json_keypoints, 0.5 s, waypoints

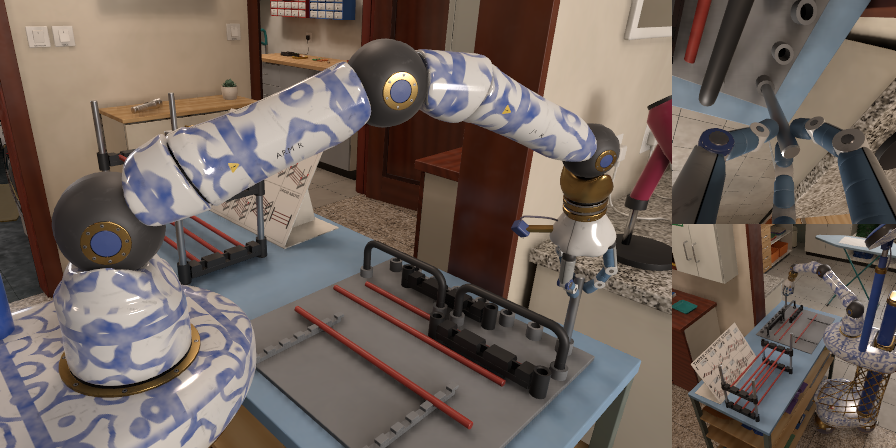R 696 -259 944, 30 0 -95, 95 0 30, 13, tips 0 -14 147, 13 8 147, -12 7 147. Base. Camera -104 -541 1366, 62 68 -40, 75 -67 2
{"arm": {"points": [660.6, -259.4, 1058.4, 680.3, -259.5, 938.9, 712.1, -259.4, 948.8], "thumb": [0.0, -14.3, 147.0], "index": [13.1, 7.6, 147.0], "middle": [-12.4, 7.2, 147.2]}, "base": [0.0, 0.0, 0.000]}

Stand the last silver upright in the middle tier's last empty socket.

{"arm": {"points": [660.7, -259.5, 1075.0, 686.8, -259.5, 957.5, 705.9, -259.5, 963.4], "thumb": [0.0, 5.4, 134.5], "index": [-12.1, -6.8, 127.8], "middle": [13.0, -7.6, 127.7]}}
